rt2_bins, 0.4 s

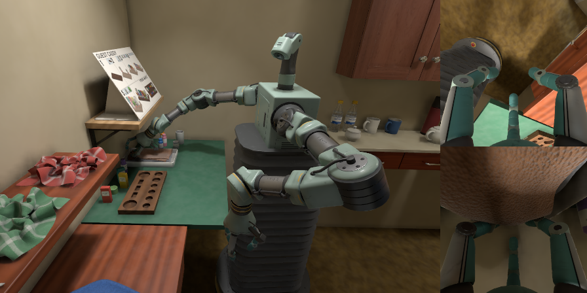R 767 -340 863, 71 -4 -70, 40 84 36, 45, tips 0 -31 147, 26 15 147, -26 15 146. L 245 417 904, 0 0 -100, 50 87 0, 60, tips 0 38 146, 33 -19 146, -33 -19 146. Base. Camera 358 964 1511, -7 -90 -43, -100 7 4

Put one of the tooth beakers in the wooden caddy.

0 97 126 149 128 127 128 175 128 129 128 128 128 128 128 128 128 128 128 128 128 128 128 148 128 128 128 128 128 128 128 128 128 128 128 128
